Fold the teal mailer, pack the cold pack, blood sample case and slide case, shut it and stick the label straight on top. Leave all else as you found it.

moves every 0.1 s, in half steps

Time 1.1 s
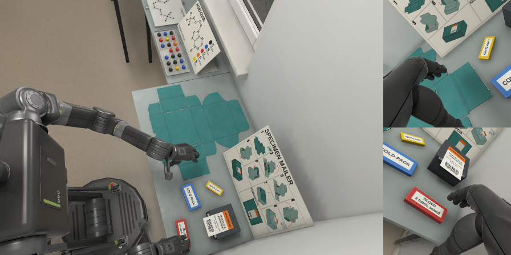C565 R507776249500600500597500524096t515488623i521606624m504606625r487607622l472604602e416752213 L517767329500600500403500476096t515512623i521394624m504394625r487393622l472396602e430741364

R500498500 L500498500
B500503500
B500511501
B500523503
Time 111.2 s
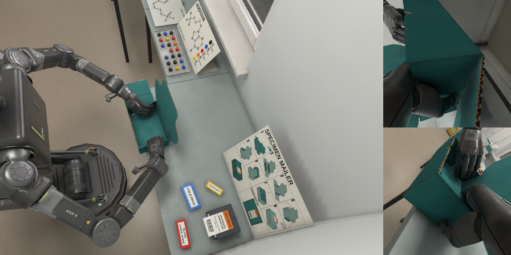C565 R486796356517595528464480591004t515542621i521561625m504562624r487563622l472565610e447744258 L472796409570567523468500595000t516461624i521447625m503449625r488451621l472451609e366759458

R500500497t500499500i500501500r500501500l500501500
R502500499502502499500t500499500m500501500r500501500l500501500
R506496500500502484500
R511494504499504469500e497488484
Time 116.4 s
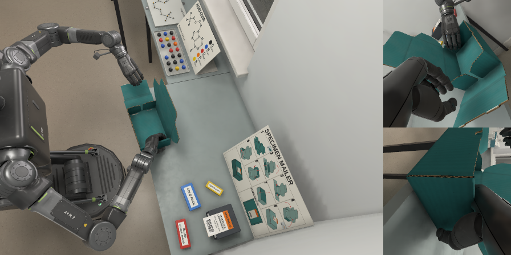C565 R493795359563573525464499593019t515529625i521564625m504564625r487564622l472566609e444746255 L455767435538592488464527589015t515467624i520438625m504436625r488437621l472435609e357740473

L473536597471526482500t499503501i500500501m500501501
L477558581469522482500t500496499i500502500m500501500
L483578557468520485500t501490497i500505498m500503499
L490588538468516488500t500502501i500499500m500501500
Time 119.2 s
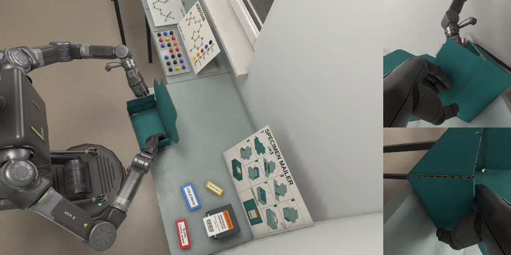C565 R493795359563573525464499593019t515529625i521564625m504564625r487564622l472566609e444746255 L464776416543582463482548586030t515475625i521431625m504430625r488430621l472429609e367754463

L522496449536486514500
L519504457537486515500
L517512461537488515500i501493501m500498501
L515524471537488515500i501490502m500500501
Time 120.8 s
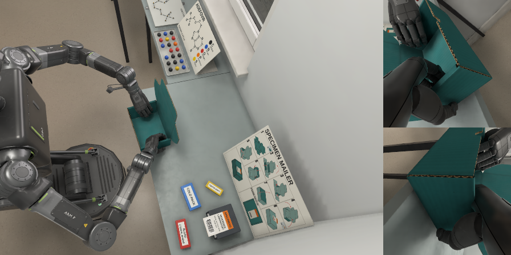C565 R493795359563573525464499593019t515529625i521564625m504564625r487564622l472566609e444746255 L466796407524596512462498592027t515472624i521431625m504431624r488434622l472433609e380752460

L495504504490500498500t501491498i500507498m500502500r500502500
L497504505485500495500t501490498i500508498
L497504505482500495500t501489497m500503499
L497504505482500495500t502488497i500508498r500503499
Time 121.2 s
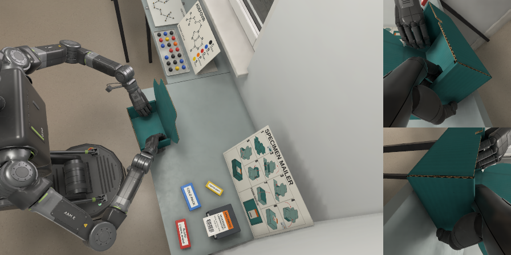C565 R493795359563573525464499593019t515529625i521564625m504564625r487564622l472566609e444746255 L465796407527596504462507592024t514471623i521432625m504431625r487434622l472433609e376753461

L500504506482500495500t502488497i500509498m500503499r500504499
L500504506483500493500t502488497
L500504506485500495500t502487497i499510498m500504499
L500504503489500496500t503486497r501506498
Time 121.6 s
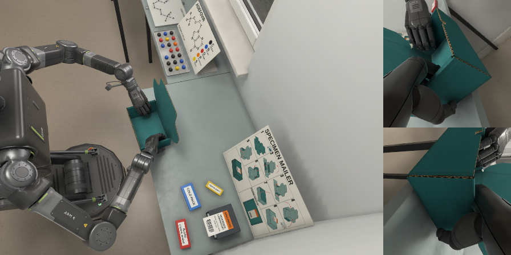C565 R493795359563573525464499593019t515529625i521564625m504564625r487564622l472566609e444746255 L465796407531595495463517591023t514469623i521432625m504432625r487433622l472433609e372754461

Lt503486496i499511497
L501502502t503485496i500512497m501505498
Lt504484495i500512496
hold
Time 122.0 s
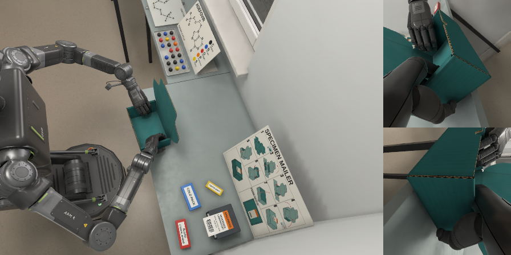C565 R493795359563573525464499593019t515529625i521564625m504564625r487564622l472566609e444746255 L465796408531595492463520591021t514468623i521433625m504432624r488433622l472433609e372754461

Lt504483494i499513496m500505498r500507498
Lt503482494i499513496m500506498l500502500
Lt503481494
Lt504481494i500512497m500505499r501507498
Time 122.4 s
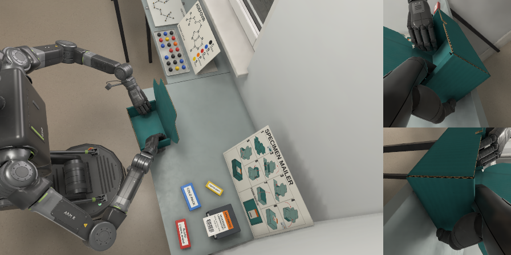C565 R493795359563573525464499593019t515529625i521564625m504564625r487564622l472566609e444746255 L465796408531595492463520591015t514466622i521436624m504435624r487436621l472435609e371754461

Lt504479493i500512497m500505499l500501500
Lt504478492i499513496m500506498r501507498l500502500
L503500497500500497500t504478491m500506498l500503500
L507498496511498488500t503483494i499509497m500504499
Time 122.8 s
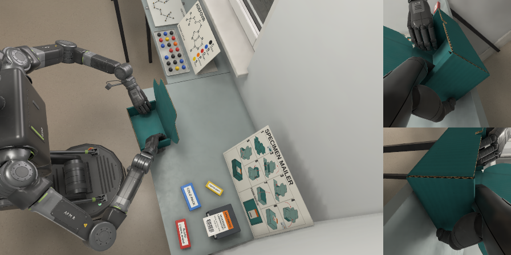C565 R493795359563573525464499593019t515529625i521564625m504564625r487564622l472566609e444746255 L465796408532594492463520591009t515463622i520440624m504438623r488438621l472436609e371754461

L513494497520498477500t503489497i500505499m500501500
L519492497526496469500t502495499i500501500m500498501r500502499l501502499
L520490499528496468500t502498500i500498501m500497501r500501499
L518490503529494467500t501500500i500497501m500497501l501501500
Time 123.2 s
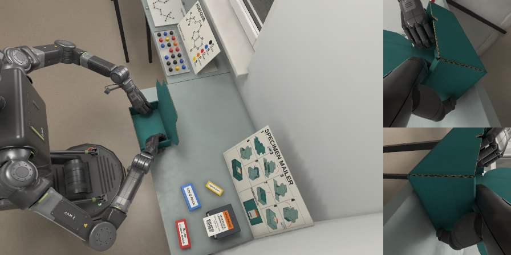C565 R493795359563573525464499593019t515529625i521564625m504564625r487564622l472566609e444746255 L468796409547588508464511593010t516464623i520440624m504438624r488439621l473437609e369755461

L517490504528496468500t499501501i501496501m500497501r499500500
L517494504528496471500t499499500i500501500m500500501r499498501l500499500
L513498502523496475500t499500501i500501500l499500500
L507506502t499502500i500501500l499496500
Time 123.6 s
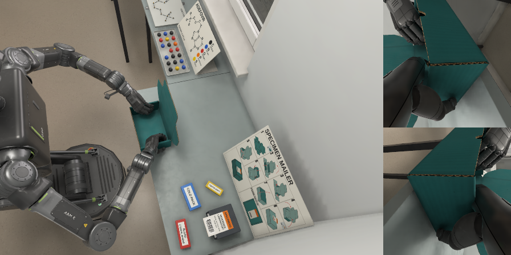C565 R493795359563573525464499593019t515529625i521564625m504564625r487564622l472566609e444746255 L472794410563574524463501593012t516465623i521439625m504436625r487437621l473437609e367758459

L503512500506498495500t499506501i500497500r500499500
L501514502502500499500l500497500
L500512500
hold
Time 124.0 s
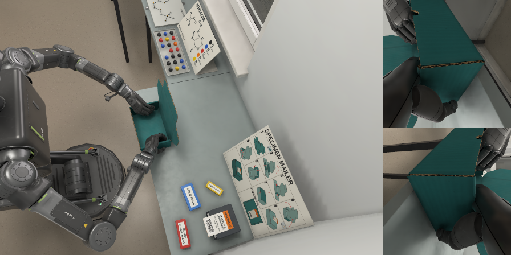C565 R493795359563573525464499593019t515529625i521564625m504564625r487564622l472566609e444746255 L472795410565572526462501593019t515470624i521436625m504436625r487436622l472434609e366759458

R501500502500500500500 L501500502
hold
hold
L500500500
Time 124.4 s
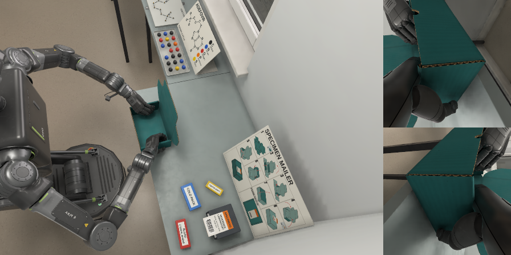C565 R493795359563574525464499593019t515529625i521564625m504564625r487564622l472566609e444746255 L472795410564572526462500593019t515470624i521436625m504436625r487436622l472434609e367759458

R499500498
L498502501
L497510503
L495516504
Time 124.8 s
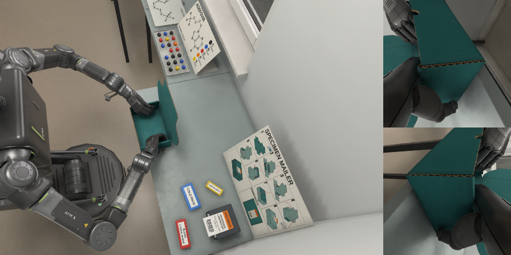C565 R493795359563573525464499593019t515529625i521564625m504564625r487564622l472566609e444746255 L472795410564572526462501593019t515470624i521436625m504436625r487436622l472434609e366759458

L495518504
L495520504502500499500
L497520505
hold
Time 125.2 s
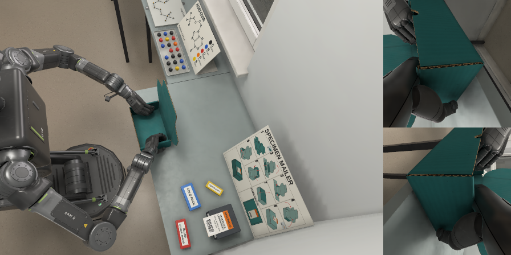C565 R493795359563573525464499593019t515529625i521564625m504564625r487564622l472566609e444746255 L472795410564572526462501592019t515470624i521436625m504436625r487436622l472434609e366759458

hold
R505490496500504500500 L500502500500508503500
R508480493500510500500 L499488496498514507500
R506486495 L500486494495512515500
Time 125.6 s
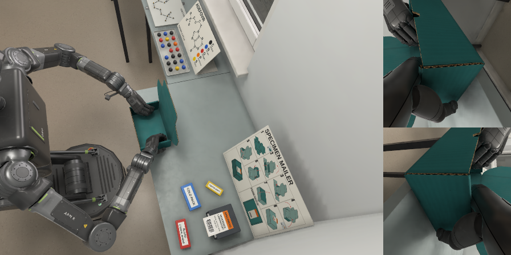C565 R494794358564574523467500594019t515529625i521564625m504564625r487564622l472566609e443746254 L472795409562575523466500594019t515470624i521436625m504436625r487436622l472434609e368757460

R502502499 L498492494493506522500m500499500
R497510500 L496500495491502529500
R498512501 L496502495492500531500
L495502497494500532500
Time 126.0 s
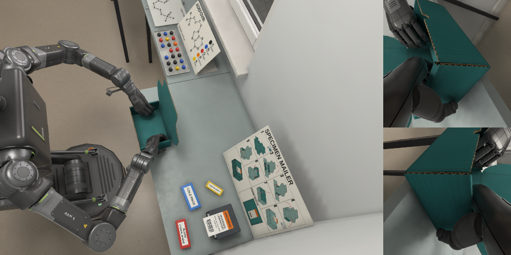C565 R494795358564573522468499595019t515529625i521564625m504564625r487564622l472566609e443747255 L471795408548586517468499595020t515470624i521436625m504436625r487436622l472434609e375753461

R499504498 L496504495494500532500
L496504495492500533500
L496504495489498530500t500497500i500501500m500502500r500502500l500502500
L496500498489500518500t501495499m500501500r500504500l500505500
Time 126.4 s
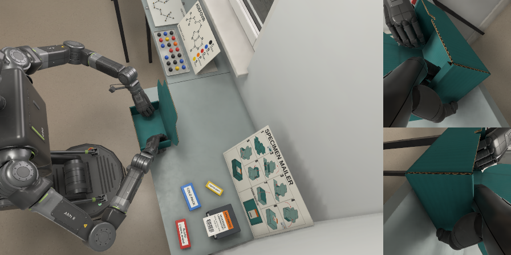C565 R494795358564574522468499595019t515529625i521564625m504564625r487564622l472566609e443747255 L469797408528595512468497595020t514471625i521436625m504436625r487436621l472434609e382752459

L496500501486500505500t502487496i500505499m500502499
L497498503483500496500t503476491i500510497m500505498
L497498503482500495500t503474490i500512496m500506498
L498498504483500493500t503473487i499515494m500507497r501506498
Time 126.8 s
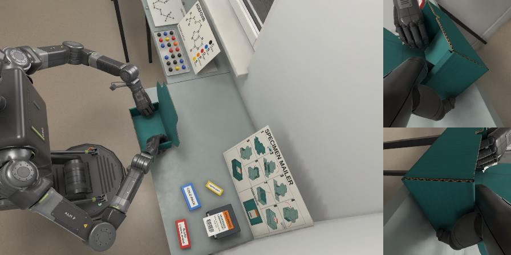C565 R494796358564574522468499595020t515529625i521564625m504564625r487564622l472566609e442747255 L469797407527596502468507595005t516460622i521440624m504439624r487439622l473438609e380753459

L498498504483500493500t503474487i499515494m501507497r501507497l500502500
Rt500502499 L498498504483500493500t503474486i499517493m501509496r501508497l500503499
L498498504485498495500t503474487i499518493r501506498
L498498501489498496500i499519492m500509497
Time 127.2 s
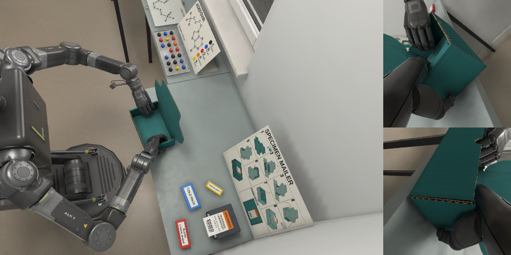C565 R494796358564573522468499595019t515530624i521564625m504564625r487564622l472566609e442747255 L469797408530595492469517593003t516458621i521440624m505440624r488441621l472439609e376754459

hold
Lt503473486r500506498
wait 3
Rt501500500
Rt501500501 L496496498
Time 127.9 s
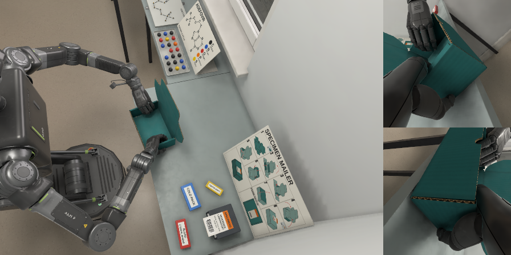C565 R494796358564574522468499595018t515530624i521564625m504564625r487564622l472566609e443747255 L469797408531594490469520593003t516459622i519441624m504441624r487441621l472439609e376755459

hold
L496496498
hold
hold
hold
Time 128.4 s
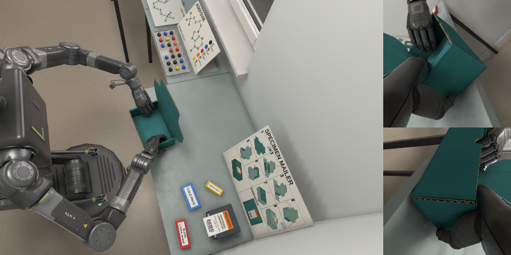C565 R494795358564574522468499595019t515530625i521564625m504564625r487564622l472566609e443747254 L468797408531594490469520593003t516459622i519441624m504441624r487441621l472439609e375755459

R507494496500488497500 Lt501480491i501514495m500506497l501501500
R517490496500476494500 Lt501484493i501511496m500505497r501505498
R527492498500480494500t499500499 Lt500488496i501509497m500504498r501504499
R528500502 Lt499490496i500508497l499500500
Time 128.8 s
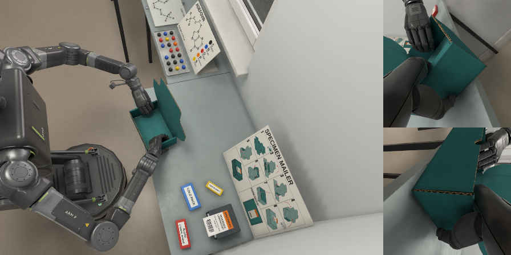C565 R497795358563572529458500591018t515530624i521564625m504564625r487564622l472566609e446742254 L469797408531595490468520593004t516460622i521440625m504441624r488442621l473440609e375755459

R518506503 Lt499491497i500507498m501503499r500502499
R508510501 L497496500500502497500t498492497m501502499r500502499
R500514497 L496498498508498491500i500506498m500501499
R499518496 L495498497518496484500t497492498r500501500l501500500
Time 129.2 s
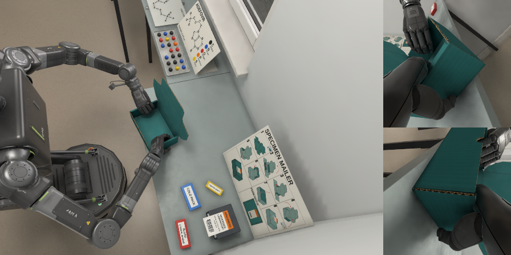C565 R499795359563572529458500591019t515530624i521564625m504564625r487565622l472566609e447742256 L468797408533594495467517593005t517461622i521440625m504441624r487443621l472440609e375754460

R499518496 L493500495524494479500t497493498
L495498494528492478500t497494498
L496500495528492478500t497493498i499508498m500503500
L498500494527492479500
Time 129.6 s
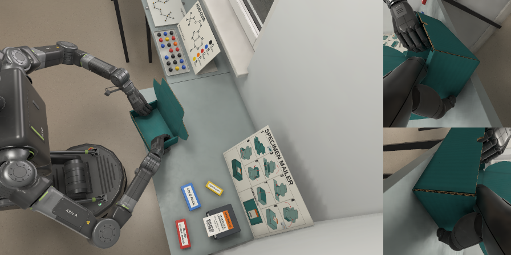C565 R499796359562573529458500591019t515530624i521564625m504564625r487565622l472566609e447742257 L468796408544589512464506593005t516461623i521440625m504441624r487442621l473439609e372755460

L499504496518496481500
L500506497511498485500t498492497i500509497m501504498
L499512498506500489500t498491497
L497516500506500489500
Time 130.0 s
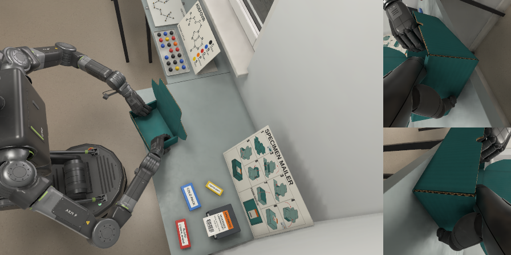C565 R499796359562573529458500591019t515530624i521564625m504564625r487565622l472566609e448742257 L468796407552583520462502592005t517462624i522441625m504442624r487443621l473439609e370757459

L498520501508500488500m500503499
L498524501508502488500
L497524503506502489500t500487495i499506498
hold
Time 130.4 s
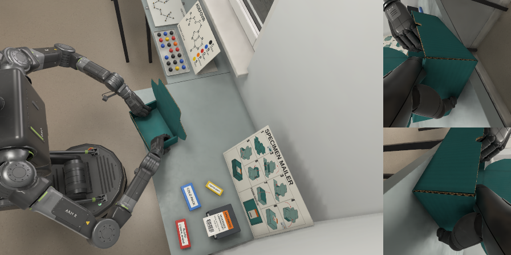C565 R499796358562573529458500591019t515530624i521564625m504564625r487565622l472566609e448742257 L468796407555581522461502592005t517463624i521442625m504443624r487444621l473439609e368758459

hold
R503516497
hold
L503500500500500500500
hold
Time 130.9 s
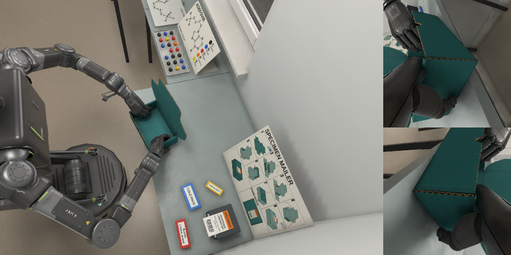C565 R499796358562573529458500591019t515530624i521564625m504564625r487565622l472566609e448742257 L468796407553582522460501592005t517462624i521442625m504443624r487444621l473439609e369758459

Lt500488496
hold
hold
L500500500500500500500
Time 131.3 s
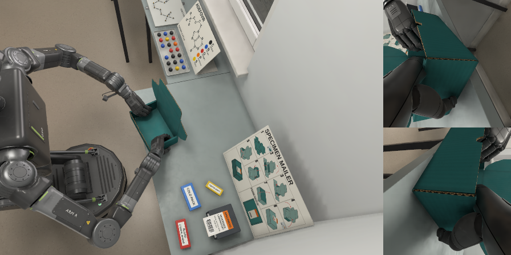C565 R499796359562573529458500591019t515530624i521564625m504564625r487565622l472566609e448742257 L468796407553582522460501592005t517462624i521442625m504443624r487444621l473439609e369758458

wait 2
Lt499488496
Lt499486495i499507498m500503499
Lt500483493i499508497r500501500
Li499509497m500504498
Lt500483494
Lt500484494r500502499
hold
Lt500485494i500508497
Lm500503499
R499512496500498494500 Lt500492497i500504498m500502499r500501500
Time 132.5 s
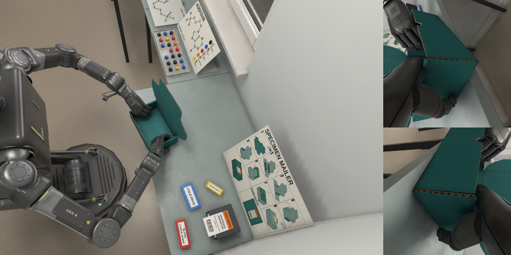C565 R499796359562573529458500591019t515530624i521564625m504564625r487565622l472566609e448742257 L468796407552583522459501591004t517462624i521442625m504443624r487444621l473439609e369758458

R499506496502492496500 Lt500499500i499500500m500501500r501500500
R499500496500488497500 Lt500501500i500499500m500499500r500499500l500499500
R500494497500486497500 Lt500501500i500498500m500498500r500498500l500498500
R500492497500488497500 L500500500i500499500m500499500r500499500l500499500
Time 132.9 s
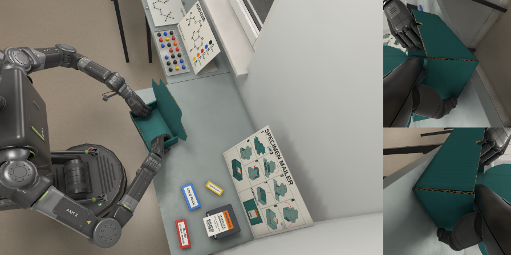C565 R499795359560573532453501588019t515530624i521564625m504564625r487565622l472566609e448740257 L468796407552582522460501591008t517464624i521440625m504441625r487443621l473439609e369758458

R500492497502492499500 Lm500499500r500499500l500498500
Lt499506500i500496500m500495500r500493500l500495500
Lt498508500i500495500
Li500496500
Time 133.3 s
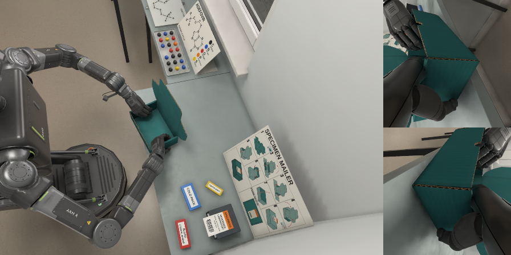C565 R499794358559573534450501586019t515530624i521564625m504564625r487565622l472566609e448740256 L468796407552582522460501592017t516469624i521437625m504437625r487437621l473434609e369758458

Lt499503500l499499500
L500502500503494497500
L504504499506482492500m500499500
R504500505 L513508502508478485500t500498500
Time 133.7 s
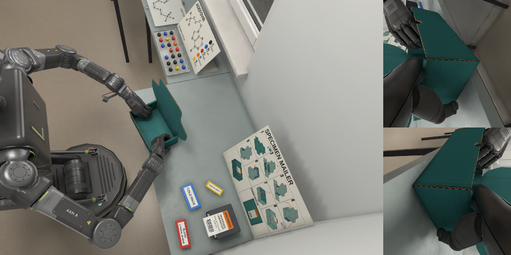C565 R499794358559573534450501586019t515530624i521564625m504564625r487565622l472566609e448740256 L469796407553581526456500590021t515472624i521435625m504436625r487435621l472433609e369760457

R519502513500500503500 L529512512510484481500t500493499i500502500m500501500
R530502519 L537512521510494484500t500499500i501500500m500499500
R530502516498502501500 L537514521508500491500t500495499i500503500m500501500
R523502512500506500500 L534516521505506496500t499503501i500500501m500500501
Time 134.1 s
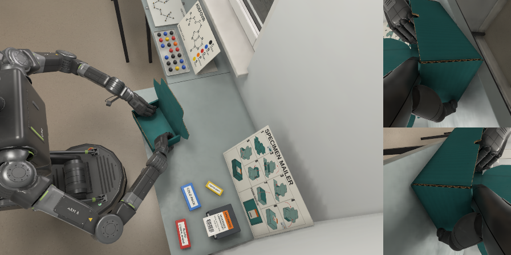C565 R503795361558574534450500587019t515530624i521564625m504564625r487565622l472566609e450741261 L474796409558575533450501587018t515469624i521436625m504435625r487435621l472433609e369763453

R520500504500510500500 L538514520503510497500
R520502501500512500500 L543514519503514497500t499503500i500499500
R518500500500514500500e508490503 L544514517503514497500t500501500
R518500500500514500500 L544514517503514497500
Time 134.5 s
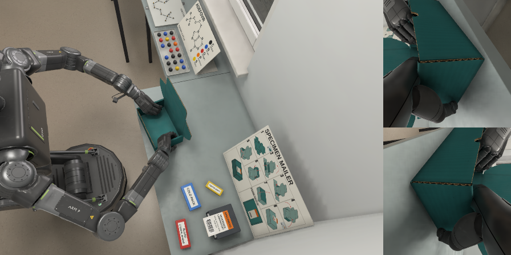C565 R506795361560574530456500590019t515530624i521564625m504564625r487565622l472566609e451741262 L481796411560575529456501590020t515471624i521436626m504436626r487435621l472433609e376758456

R518500500500514500500 L547514517502514496500
R520502501500514500500 L547514517500514497500
R518500500500514500500 L547514517502516499500
R517500501500512500500 L544514517503514497500
